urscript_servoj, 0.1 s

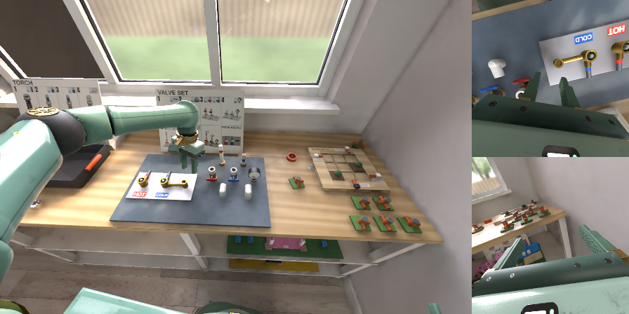R joints -47 62 -20 90 -77 -83 12, 237 -531 30, 98 -20 -7, -20 -98 -3, 110. L joints 91 36 -102 75 126 -103 53, 519 261 116, -21 7 -98, 32 95 1, 38. Torso joints 338. Camera 146 14 596, 69 12 -72, 18 -98 0
servoj([-0.8167, 1.0767, -0.3474, 1.5778, -1.3408, -1.4471, 0.2049]) # right
rq_move(0) # right
servoj([1.5852, 0.6198, -1.7881, 1.3030, 2.1969, -1.7974, 0.9215]) # left
rq_move(168) # left
set_torso([0.338])

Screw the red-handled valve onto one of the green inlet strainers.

servoj([1.6118, 0.6151, -1.8079, 1.2984, 2.2144, -1.6793, 1.2951]) # left
rq_move(159) # left
